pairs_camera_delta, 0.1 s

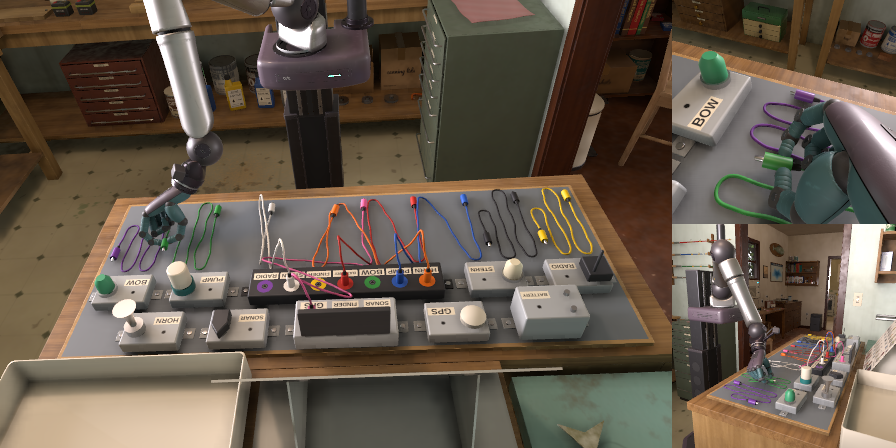R -379 49 1118, 8 97 21, -100 7 7, 2, tips 17 34 106, 22 58 109, 6 45 63, -10 42 56, -22 42 51. Base. Camera 1708, -6 -73 -68

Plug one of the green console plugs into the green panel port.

position x=+38 y=-37 z=-50 rotation rx=+9.9 ry=-10.0 rz=-2.0 grip=-2 thumb thumb_x=+1 thumb_y=+7 thumb_z=-3 index index_x=-1 index_y=-9 index_z=-5 middle middle_x=+0 middle_y=+0 middle_z=+0 ring ring_x=+0 ring_y=+1 ring_z=-1 little little_x=+0 little_y=+0 little_z=+0 | base forward=+0 left=+0 turn_left=+0.0
